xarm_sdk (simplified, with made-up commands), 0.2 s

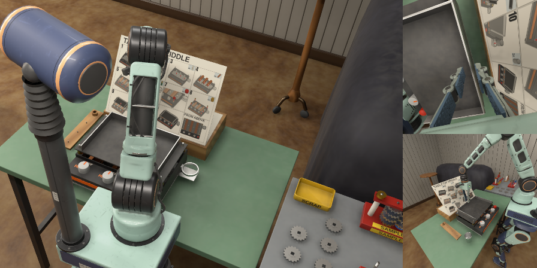R 453 187 161, -4 0 -100, 100 -5 -4, 26. Base. Camera -592 -338 1241, 69 20 -70, 35 -93 8
arm.set_servo_cartesian([452.9, 187.2, 160.9, -177.8, 0.1, 87.1])
arm.set_gripper_position(160)
base.move(0.0, 0.0, 0.0)

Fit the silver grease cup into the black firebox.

arm.set_servo_cartesian([444.3, 211.3, 189.9, -178.2, 0.3, 87.1])
arm.set_gripper_position(407)
base.move(-0.1, 0.1, 0.0)
